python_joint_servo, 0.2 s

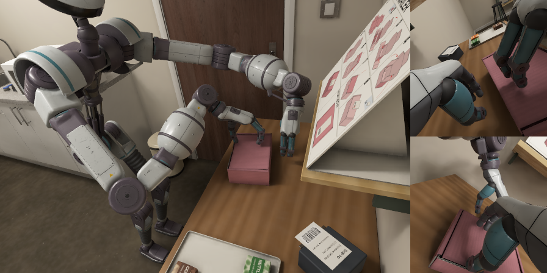R joints 65 19 -61 115 9 -94 61, 658 89 936, 15 2 -99, 98 9 16, 78, tips 21 6 153, 30 104 155, 6 105 154. L joints 88 34 -73 71 105 -64 -52, 807 94 904, -8 -7 -100, -19 98 -5, 24, tips 21 -36 153, 30 -81 155, 6 -80 154. Torso joints 493. Base. Camera 937 -716 1576, -42 70 -58, 90 40 -16
right.servo_j([1.138, 0.338, -1.069, 2.015, 0.159, -1.642, 1.056])
right.gripper.move(0.078)
right.move_thumb(0.021, 0.006, 0.153)
right.move_index(0.030, 0.104, 0.155)
right.move_middle(0.006, 0.105, 0.154)
left.servo_j([1.542, 0.592, -1.267, 1.244, 1.824, -1.115, -0.900])
left.gripper.move(0.024)
left.move_thumb(0.021, -0.036, 0.153)
left.move_index(0.030, -0.081, 0.155)
left.move_middle(0.006, -0.080, 0.154)
torso.move(0.493)
base.move(0.000, 0.000, 0.000)

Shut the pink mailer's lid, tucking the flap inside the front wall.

right.servo_j([1.139, 0.331, -1.058, 1.994, 0.190, -1.643, 1.047])
right.gripper.move(0.075)
right.move_thumb(0.020, 0.009, 0.153)
right.move_index(0.030, 0.105, 0.155)
left.servo_j([1.540, 0.590, -1.268, 1.239, 1.825, -1.116, -0.903])
left.gripper.move(0.025)
left.move_index(0.030, -0.080, 0.155)
